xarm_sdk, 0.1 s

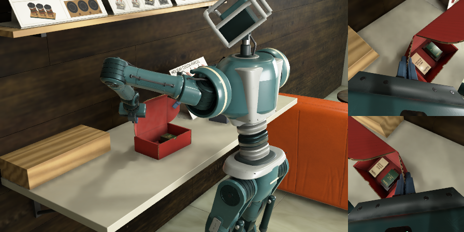R 501 -123 167, 43 52 -74, 80 -60 4, 2. L 495 149 169, 44 -51 -74, -78 -62 -4, 2. Base. Camera -819 1331 830, 63 -69 -34, -74 -67 -1
right.set_servo_cartesian([500.6, -123.1, 167.3, 176.9, -41.9, 55.1])
right.set_gripper_position(18)
left.set_servo_cartesian([494.5, 148.7, 169.2, -176.6, -42.2, -53.7])
left.set_gripper_position(18)
base.move(0.0, 0.0, 0.0)

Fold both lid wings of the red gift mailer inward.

right.set_servo_cartesian([495.7, -117.9, 167.2, 176.8, -42.4, 46.7])
right.set_gripper_position(0)
left.set_servo_cartesian([489.1, 144.0, 168.0, -176.6, -43.2, -45.2])
left.set_gripper_position(0)
base.move(0.0, -0.2, 0.0)
